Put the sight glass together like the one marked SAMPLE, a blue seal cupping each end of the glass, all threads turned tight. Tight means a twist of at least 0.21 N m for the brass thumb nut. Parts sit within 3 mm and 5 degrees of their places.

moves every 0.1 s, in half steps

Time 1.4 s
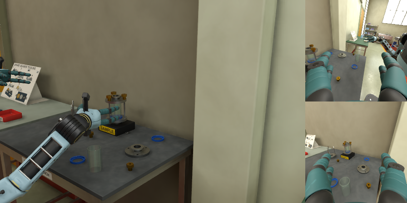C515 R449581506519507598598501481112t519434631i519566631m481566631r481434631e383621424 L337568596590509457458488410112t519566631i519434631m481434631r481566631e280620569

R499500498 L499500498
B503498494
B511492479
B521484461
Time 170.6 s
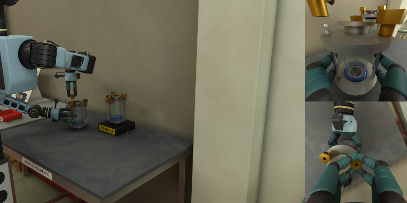C515 R380606672500600500477500597000t519497630i519508630m481508631r481493630e417550604 L384635661597517516516500401084t519549632i519449632m481449632r481550632e266588637

hold
R501498497
hold
R502496496
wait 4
R500500496
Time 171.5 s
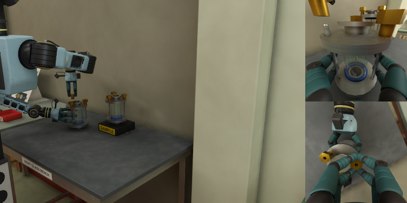C515 R380605672500600500477500597000t519497630i519508630m481508631r481493630e417550604 L384635661597517516516500401084t519549632i519449632m481449632r481550632e266588637

R500502496
R501506495
R500508496
R500510496
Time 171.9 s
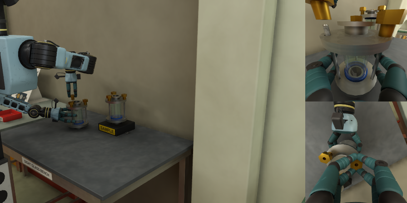C515 R380607671500600500477500597000t519497630i519508630m481508631r481493630e417550604 L384635661597517516516500401084t519549632i519449632m481449632r481550632e266588638

R500510496
R500512496
R501512497
R501512497
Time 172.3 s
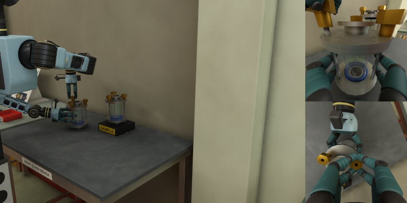C515 R380609671500600500477500597000t519497630i519508630m481508631r481493630e417551604 L384635661597517516516500401084t519549632i519449632m481449632r481550632e266588637

R498510497
R498508497
hold
hold
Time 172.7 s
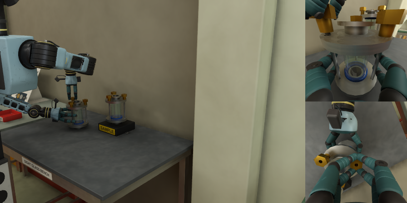C515 R380610671500600500477500597000t519498630i519508630m481508631r481493630e417552604 L384635661597517516517500401084t519550632i519449632m481449632r481550632e266588637

Li500533499m500527499
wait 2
R500500496500516500500t499510495i500484492m500483492r500516492
R500500496500536500500i500483491m500482491r500517491
R500500496500572500500i500483491
R500500496500604500500e493514500
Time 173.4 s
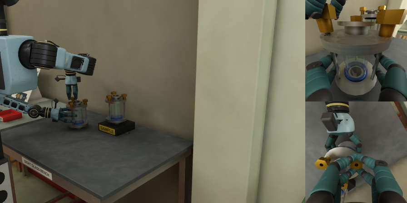C515 R380610671500600500493500600000t520498630i519507630m481507630r481494630e417552604 L384635661597517516517500401084t519550632i519449632m481449632r481550632e266588637

R500498496500628500500
R500498496500640500500
R500498496500644500500
R500498496500644500500
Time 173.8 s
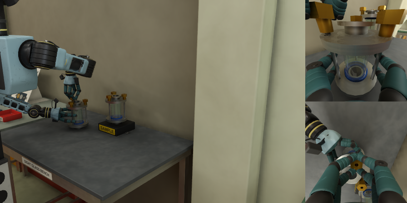C515 R380610671500600500561500579000t520498630i519507630m481507630r481494630e416554603 L384635661597517516517500401084t519550632i519449632m481449632r481550632e266588637

R500498496500644500500
R500498496500644500500e491520496
R500498496500644500500
R501498495500644500500
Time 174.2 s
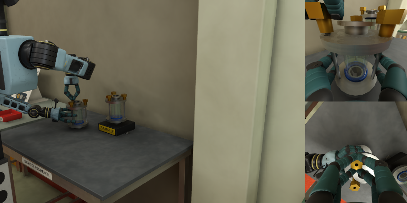C515 R380610672500600500599500512000t520498630i519507630m481507630r481494630e415557603 L384635661597517516517500401084t519550632i519449632m481449632r481550632e265588637

R501498495500644500500
R500498493500644500500
R499498494500644500500
R499498494500644500500e485520495
